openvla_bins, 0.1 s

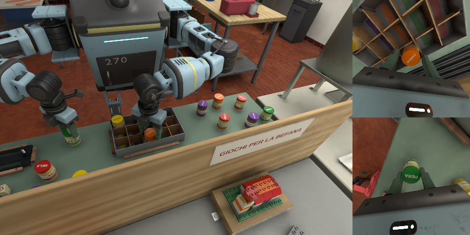R -395 54 704, -6 70 72, 90 34 -26, 44. L -98 58 723, -6 70 72, 91 33 -25, 60. Base. Camera 631, 6 -70 -72

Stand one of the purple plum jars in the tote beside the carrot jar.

131 118 119 128 128 128 80 130 121 122 128 128 128 140 128 128 128
